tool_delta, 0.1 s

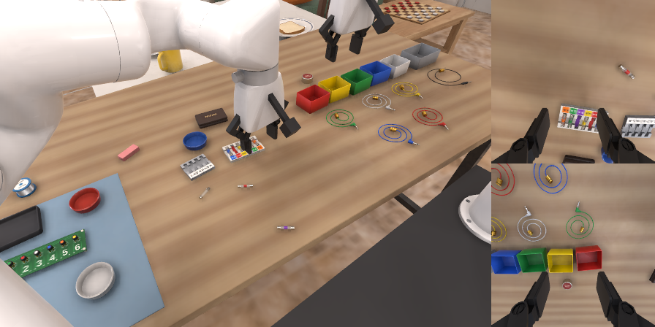R 219 310 678, 0 100 0, -89 0 -46, 66. L 8 417 489, 0 100 0, -80 0 -61, 66. Camera 476, -4 71 70, 100 5 0

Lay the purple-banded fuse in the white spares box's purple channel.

R500500500 L550524493500501475500
